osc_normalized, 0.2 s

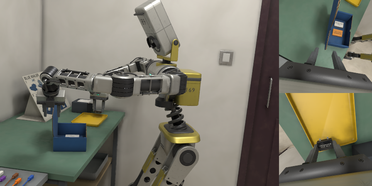R 336 -489 854, 0 0 -100, 92 -40 0, 46. L 574 161 1000, 0 -50 -87, -100 2 -1, 44. Base. Camera 457 1539 1376, -18 -96 -19, -98 17 7

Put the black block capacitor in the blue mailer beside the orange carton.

[0.054, 0.166, 0.280, 0.000, -0.007, 0.055, 0.34, 0.000, 0.000, 0.000, 0.000, 0.000, 0.000, 0.19, 0.000, 0.000, 0.000]
